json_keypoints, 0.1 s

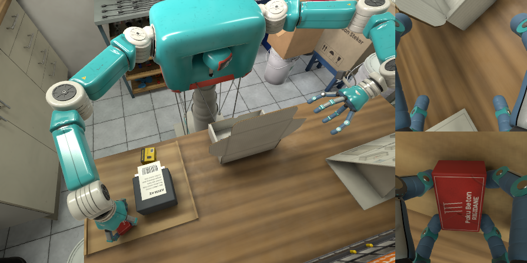R 592 -466 831, 9 -5 -99, 37 93 -1, 58, tips 0 -37 123, 35 0 123, 0 35 123, -36 0 123. L 484 263 950, -1 -74 -67, -100 0 2, 117, tips 0 65 123, 65 0 123, 0 -65 123, -65 0 123. Base. Camera 741 -234 1488, -51 12 -85, 29 96 -4
{"right": {"points": [580.7, -460.4, 950.4, 577.1, -502.3, 831.4, 606.1, -429.6, 830.7], "thumb": [0.0, -36.5, 122.6], "index": [34.6, 0.0, 122.8], "middle": [0.0, 35.1, 122.7], "ring": [-35.7, 0.0, 122.8]}, "left": {"points": [485.8, 351.5, 1030.6, 415.5, 262.8, 951.2, 552.7, 262.9, 948.3], "thumb": [0.0, 65.3, 122.9], "index": [65.3, 0.0, 123.1], "middle": [0.0, -65.4, 123.4], "ring": [-65.1, 0.0, 123.0]}, "base": [0.0, 0.0, 0.000]}

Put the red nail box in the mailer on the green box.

{"right": {"points": [580.6, -459.9, 967.9, 579.8, -494.9, 848.8, 603.3, -436.1, 848.2], "thumb": [0.0, -26.0, 120.1], "index": [19.3, 0.0, 118.6], "middle": [0.0, 18.4, 118.0], "ring": [-19.2, 0.0, 118.0]}, "left": {"points": [485.6, 351.8, 1030.6, 415.0, 263.0, 951.3, 553.0, 263.2, 948.4], "index": [65.4, 0.0, 123.1], "middle": [0.0, -66.2, 123.3], "ring": [-65.3, 0.0, 122.9]}, "base": [0.1, 0.0, 0.000]}
